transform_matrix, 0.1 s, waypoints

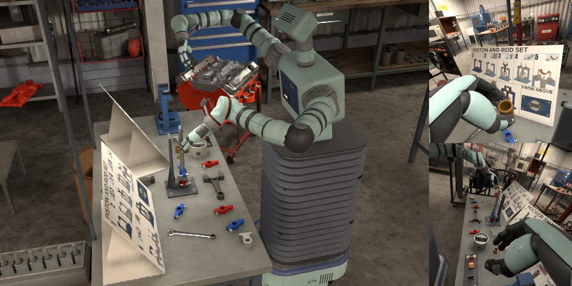R 454 -338 337, -39 27 -88, 57 82 0, 25, tips 13 20 105, 20 58 105, 6 58 106. L 581 225 258, 41 -40 -82, -70 -71 0, 17, tips 13 -24 104, 20 -54 105, 5 -53 105. Base. Camera 755 1500 1074, -18 -83 -53, -97 22 -2
right matrix: -0.723 0.571 -0.389 0.454 0.503 0.821 0.269 -0.338 0.473 -0.002 -0.881 0.337; gripper: 0.025; thumb: 0.013 0.020 0.105; index: 0.020 0.058 0.105; middle: 0.006 0.058 0.106
left matrix: 0.588 -0.700 0.405 0.581 -0.578 -0.714 -0.396 0.225 0.567 -0.002 -0.824 0.258; gripper: 0.017; thumb: 0.013 -0.024 0.104; index: 0.020 -0.054 0.105; middle: 0.005 -0.053 0.105
base: 0.000 0.000 0.000

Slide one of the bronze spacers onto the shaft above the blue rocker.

right matrix: -0.724 0.574 -0.383 0.453 0.507 0.819 0.267 -0.337 0.467 -0.001 -0.884 0.338; gripper: 0.026; index: 0.020 0.059 0.105
left matrix: 0.573 -0.719 0.394 0.573 -0.593 -0.695 -0.406 0.186 0.566 -0.001 -0.825 0.288; gripper: 0.003; thumb: 0.014 -0.037 0.100; index: 0.019 -0.046 0.103; middle: 0.005 -0.048 0.103
base: -0.001 0.001 0.000
